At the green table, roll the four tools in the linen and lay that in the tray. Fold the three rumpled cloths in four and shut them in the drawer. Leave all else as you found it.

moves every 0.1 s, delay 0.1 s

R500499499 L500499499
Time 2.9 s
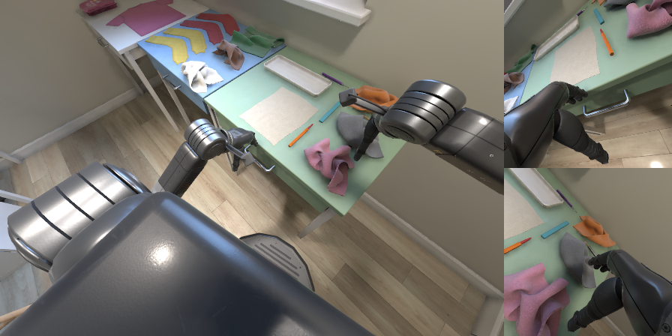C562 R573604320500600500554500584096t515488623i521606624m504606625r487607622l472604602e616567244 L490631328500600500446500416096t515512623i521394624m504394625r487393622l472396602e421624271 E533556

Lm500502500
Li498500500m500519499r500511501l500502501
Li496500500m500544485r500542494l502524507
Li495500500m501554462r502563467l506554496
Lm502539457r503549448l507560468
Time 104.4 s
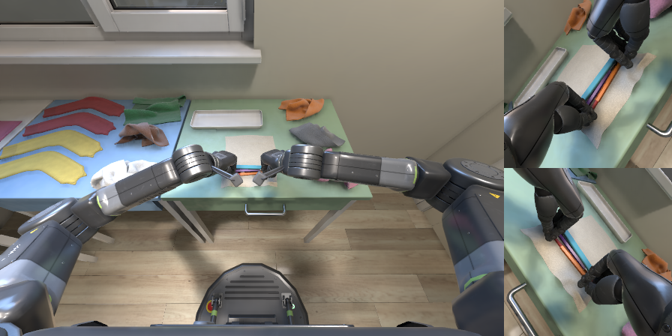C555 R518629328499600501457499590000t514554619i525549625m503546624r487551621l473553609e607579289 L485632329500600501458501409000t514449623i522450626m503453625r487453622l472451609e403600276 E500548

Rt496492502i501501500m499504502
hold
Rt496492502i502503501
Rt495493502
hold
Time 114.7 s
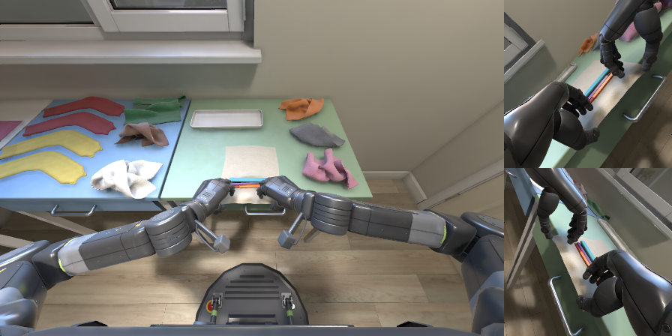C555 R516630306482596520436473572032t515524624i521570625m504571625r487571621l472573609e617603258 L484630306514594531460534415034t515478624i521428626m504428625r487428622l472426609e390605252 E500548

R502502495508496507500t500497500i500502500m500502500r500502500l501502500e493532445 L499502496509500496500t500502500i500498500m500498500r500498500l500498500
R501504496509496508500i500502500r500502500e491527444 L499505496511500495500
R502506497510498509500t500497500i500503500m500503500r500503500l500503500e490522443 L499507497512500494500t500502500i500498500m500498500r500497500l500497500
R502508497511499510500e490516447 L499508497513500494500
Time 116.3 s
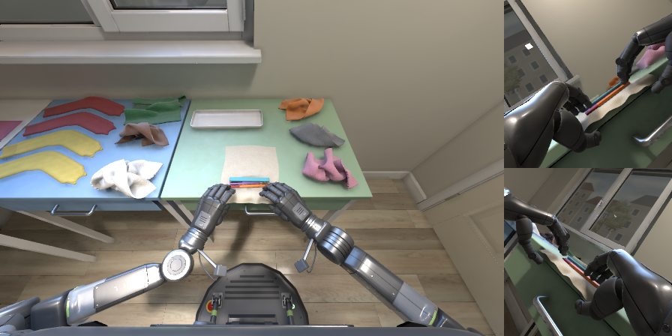C555 R516635309444562555456422544046t514516624i521577625m504577625r487577621l472579609e610619219 L485635310534559574475581447045t515483624i521423626m503423625r487422622l472420609e391612231 E500548

R500489501 L500489501
R500491501 L500492501
R500494501 L500495501
hold
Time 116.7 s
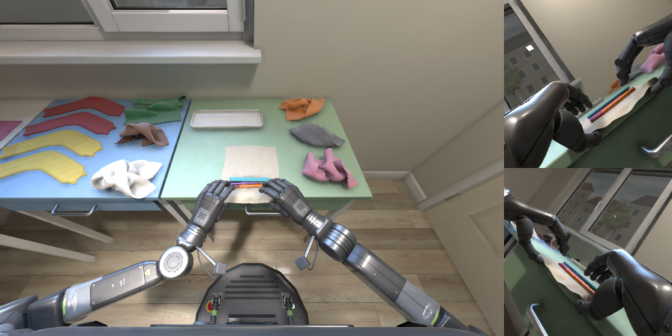C555 R516631310444562555456422544046t514516624i521577625m504577625r487577621l472579609e610618220 L485631310533559574475581447045t515483624i521423626m503423625r487422622l472420609e391612231 E500548

hold
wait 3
R500500502 L500500501
R500501502
hold
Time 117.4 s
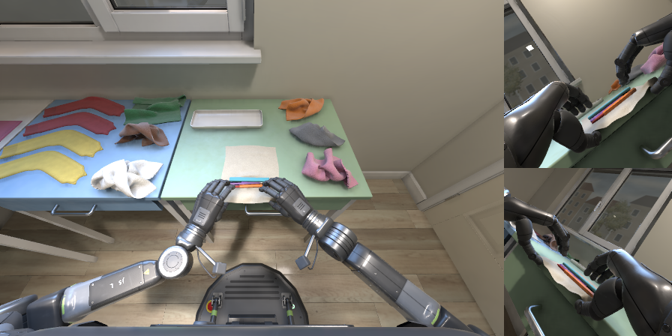C555 R516631310444562555456422544046t514516624i521577625m504577625r487577621l472579609e610618220 L485630310533559574475581447045t515483624i521423626m503423625r487422622l472420609e391612231 E500548

L500500501
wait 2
R501500500t501501500r500497500l500497500 L500501500t500498500i500502500r500504500l500504500
R501501500501501500500t501506500i500497500m500499500r500494500l500494500 Lt500494500i500504500m501502500r500507500l500507500
R501501500t500503500i500498500m500498500r500498500l500499500 L499502499t500498500i500503500r500502500l500501500
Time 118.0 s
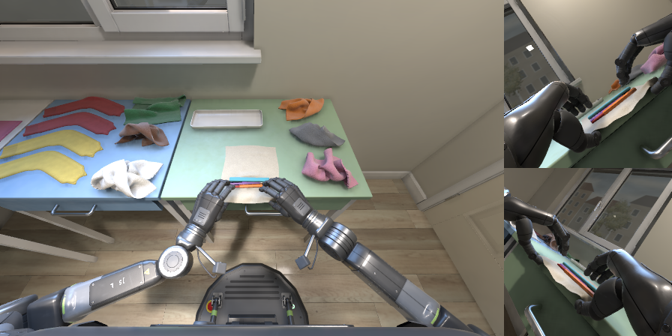C555 R516631310445562555456422544044t515518624i521577625m504577625r487574622l472576609e610619220 L485631310533559574475581447042t515481624i521425626m504423625r487426622l472424609e391612231 E500548

R501502499t500505500i500495500m500495500r500496500l500496500 L499502499t500496500i500505500m500505500r500504500l500503500
R502502499t500504500i500495500m500495500 L499502499t500497500m500505500
Rt500504500i500495500m500495500r500495500l500495500 L499502499t500496500i500506500m500505500r500505500l501504500
R502501500t500504500i500495500m500495500l500496500 L499502499t500496500m500505500l501504500
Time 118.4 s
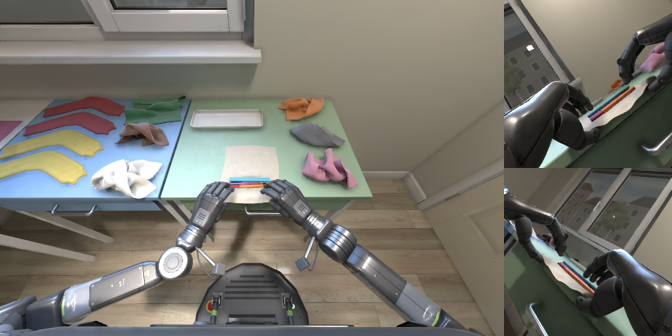C555 R517632309445562556456421543033t515523624i521571625m504571625r487570622l472572609e610618219 L485632310533559574475581447032t515477624i521431626m504429625r487430622l472427609e390612231 E500548

R501502500i500498500m500499500r500496500l500495500 L499502499499500499500t500496500i500505500m500505500r500505500l500505500
R501502500t500508498i500496499m500498499r500496500l500495500 L499502500t500496500m500505500l500504500
R501502499t500504500i500496500m500495500r500496500l500496500 L499502500t500496500i500505500m500505500r500505500l500505500
R502502499t500503500i500496500m500496500r500496500l500497500 L499502500t500496500i500503500m500504500
